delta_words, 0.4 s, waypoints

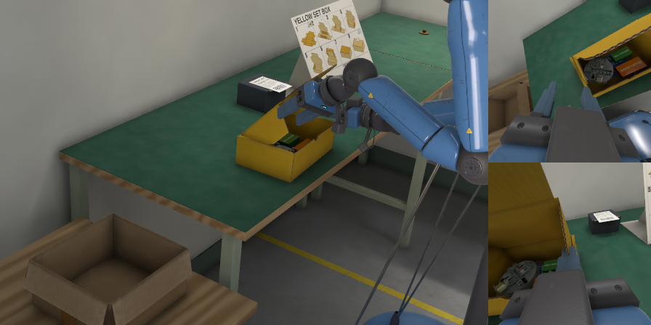R 277 757 1819, -84 16 51, 52 0 85, 2. L 166 671 1565, -58 68 46, 81 41 42, 50. Base. Camera 870, 4 46 89, 100 -8 0

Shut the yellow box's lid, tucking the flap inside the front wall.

R right 0 tipaway 0 close 2 L left 26 up 46 away 14 tipnear 22 cw 21 tipleft 7 B500500500
